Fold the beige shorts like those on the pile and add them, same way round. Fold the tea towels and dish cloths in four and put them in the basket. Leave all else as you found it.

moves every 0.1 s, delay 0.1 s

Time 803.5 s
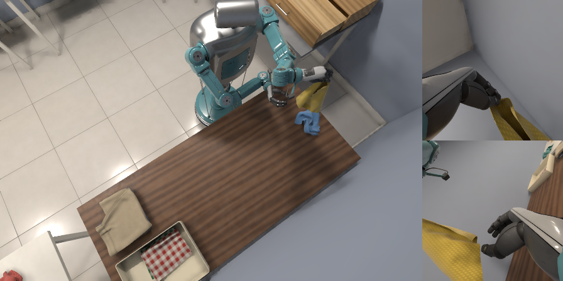C573 R605794401582469451449501414030t515525624i521569625m504570626e520815412 L630727391581558508442582494000t513458624i521452625m504449625e596758444

R504488512502510504500 L503501505500497500500e499502499
R504487511502510503500 L502500504500497500500e497502499
R503489510502509503500 L501500503500497499500
R503491507502507502500 L501500502
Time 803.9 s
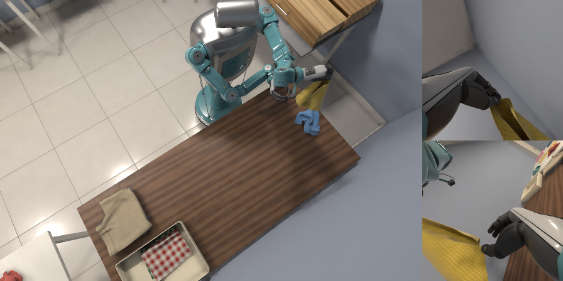C573 R607789406574474438436500423030t515525624i521569625m504570626e528812419 L630727393581558511443582492000t513458624i521452625m504449625e595759444

R502494504501505501500 L500500502500498500500
R501497502
L500499500500500500500
hold
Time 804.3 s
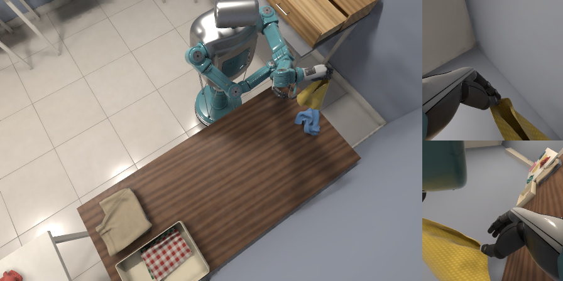C573 R607787408570477432431500428030t515525624i521569625m504570626e532810423 L631727394581558514443582490000t513458624i521452625m504449625e594759444

L500500500
hold
hold
L500500500
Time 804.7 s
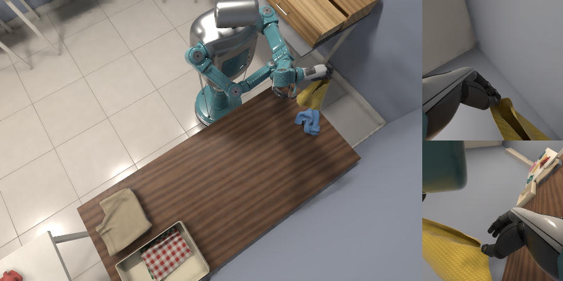C573 R607787408570477432431500428030t515525624i521569625m504570626e532810423 L631727394581558513443582490000t513458624i521452625m504449625e595759444

hold
hold
hold
hold
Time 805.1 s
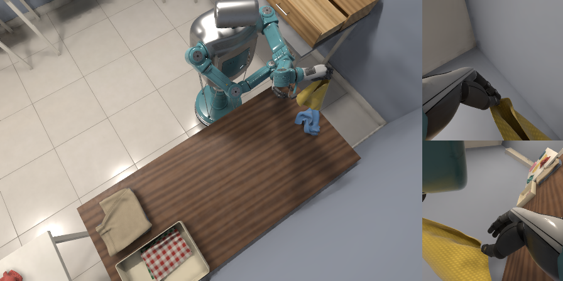C573 R607787408570477432431500428030t515525624i521569625m504570626e532810423 L631727394581558513443582491000t513458624i521452625m504449625e595759444

hold
hold
hold
hold
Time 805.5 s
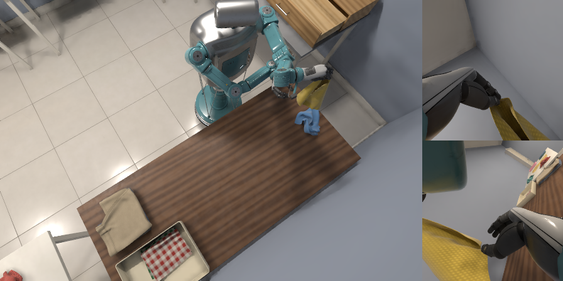C573 R607787408570477432431500428030t515525624i521569625m504570626e532810423 L631727394581558513443582491000t513458624i521452625m504449625e595759444

hold
hold
hold
hold
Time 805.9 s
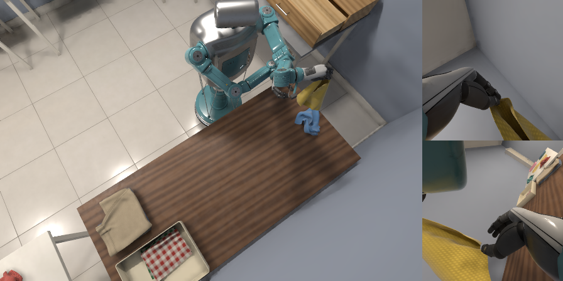C573 R607787408570477432431500428030t515525624i521569625m504570626e532810423 L631727394581558513443582490000t513458624i521452625m504449625e595759444

hold
hold
hold
hold
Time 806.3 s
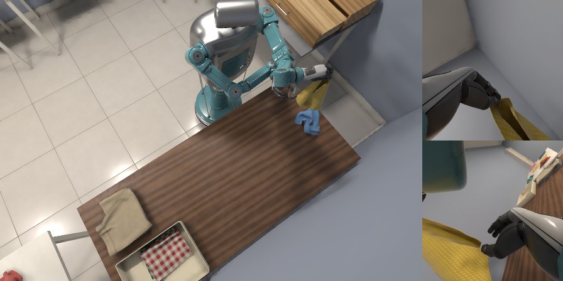C573 R607787408570477432431500428030t515525624i521569625m504570626e532810423 L631727394581558513443582490000t513458624i521452625m504449625e595759444

hold
hold
hold
R502498499
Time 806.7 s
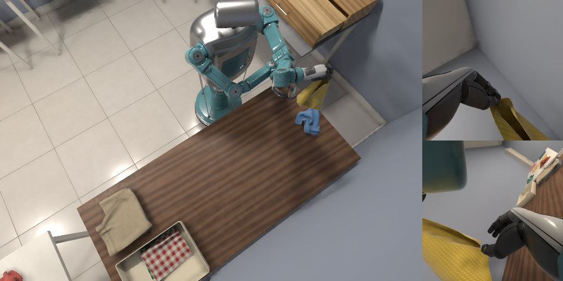C573 R607787408570477432431500428030t515525624i521569625m504570626e532810423 L631727394581558513443582491000t513458624i521452625m504449625e595759444

R504497497
R506495495
R507494494500500501500
R507494494
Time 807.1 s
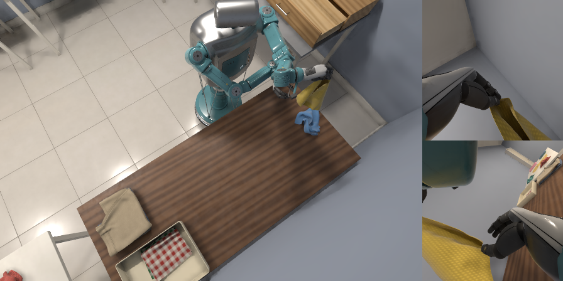C573 R609786406570477432431500428030t515525624i521569625m504570626e533809423 L631727394581558513443582491000t513458624i521452625m504449625e595759444

R507495494
R506495493501501500500e505491498
R506495493e505489496
R505496493e504490495
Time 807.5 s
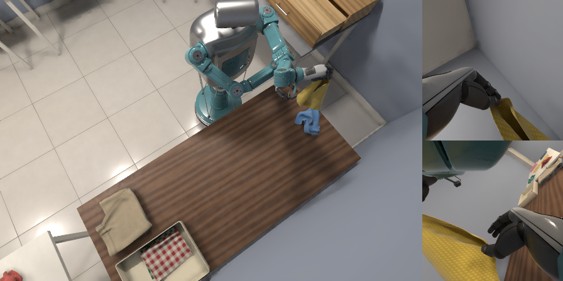C573 R612783404570478432430500428030t515525624i521569625m504570626e535806423 L631727394581557513443582491000t513458624i521452625m504449625e595759444

R505497492e503492495
R505498491e502494496
R504497491
R503497491
